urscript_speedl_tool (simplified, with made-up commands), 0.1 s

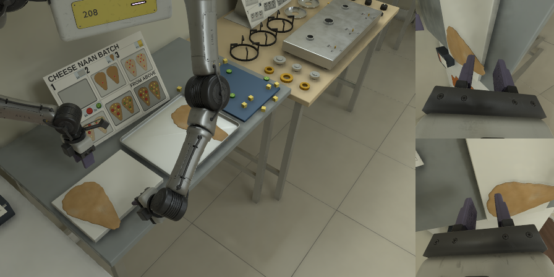R -397 962 821, 7 100 -6, 78 -9 -62, 36. L -191 988 658, -55 71 44, 55 70 -44, 36. Base. Camera 1065, 0 72 69, 100 -1 0

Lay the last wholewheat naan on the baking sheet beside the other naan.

right: speedl(in_tool([0.000, 0.000, 0.000, 0.00, 0.00, 0.00]), a=5)
right: rq_move(158)
left: speedl(in_tool([0.000, 0.000, 0.000, 0.00, 0.00, 0.00]), a=5)
left: rq_move(156)
set_base([0.092, -0.205, 0.01])
